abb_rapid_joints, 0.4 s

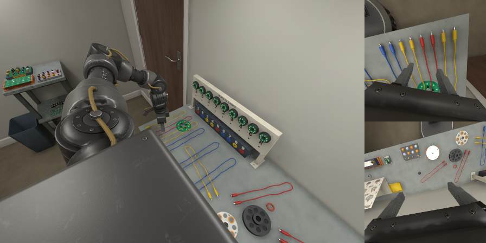R joints 137 37 -119 114 -78 34 160, 463 -287 1277, 0 0 -100, 0 100 0, 110. L joints 76 79 -114 88 -52 -1 74, 345 622 881, 0 -1 -100, 42 91 -1, 58. Torso joints 864. Base. Head 55 47. Camera 96 65 1559, 39 56 -73, 82 -57 0
T_ROB_R: MoveAbsJ [137.5,37.3,-119.0,113.6,-77.7,34.2,160.5], vmax, fine, tool0;
T_ROB_R: g_MoveTo 110.0;
T_ROB_L: MoveAbsJ [75.7,79.3,-114.4,88.1,-51.6,-1.1,73.9], vmax, fine, tool0;
T_ROB_L: g_MoveTo 58.1;
Set_torso [863.7];
Set_base [0.0,0.0,0.0];
Set_head [54.9,47.1];

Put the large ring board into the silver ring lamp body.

T_ROB_L: MoveAbsJ [76.3,72.7,-114.8,81.3,-52.0,1.5,56.1], vmax, fine, tool0;
Set_base [0.1,0.0,0.0];
Set_head [54.8,47.1];
